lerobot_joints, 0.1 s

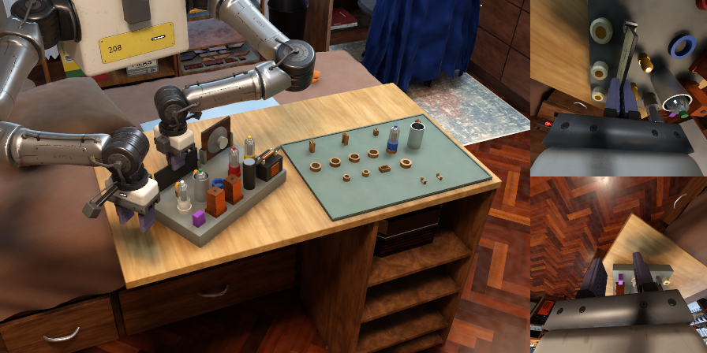R joints 75 40 -75 90 78 -95 108, 579 -236 979, 0 0 -100, -87 -49 0, 42. L joints 76 13 -100 116 72 -84 -147, 342 -34 893, 0 0 -100, 95 30 0, 3. Torso joints 346. Base. Camera 1488 -525 1829, -65 43 -62, 55 84 1
{"right_j1.pos": 74.8, "right_j2.pos": 40.4, "right_j3.pos": -75.2, "right_j4.pos": 89.7, "right_j5.pos": 78.4, "right_j6.pos": -94.7, "right_j7.pos": 107.8, "right_grip.pos": 45, "left_j1.pos": 75.7, "left_j2.pos": 12.6, "left_j3.pos": -100.0, "left_j4.pos": 115.9, "left_j5.pos": 71.5, "left_j6.pos": -84.4, "left_j7.pos": -147.1, "left_grip.pos": 4, "t1.pos": 345.8, "forward.pos": 0.0, "left.pos": 0.0, "turn_left.pos": 0.0}

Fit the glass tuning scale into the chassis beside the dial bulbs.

{"right_j1.pos": 74.9, "right_j2.pos": 40.4, "right_j3.pos": -75.2, "right_j4.pos": 89.7, "right_j5.pos": 78.4, "right_j6.pos": -94.7, "right_j7.pos": 107.8, "right_grip.pos": 45, "left_j1.pos": 74.8, "left_j2.pos": 12.5, "left_j3.pos": -100.9, "left_j4.pos": 115.1, "left_j5.pos": 70.3, "left_j6.pos": -83.6, "left_j7.pos": -147.4, "left_grip.pos": 0, "t1.pos": 345.9, "forward.pos": 0.0, "left.pos": 0.0, "turn_left.pos": 0.0}
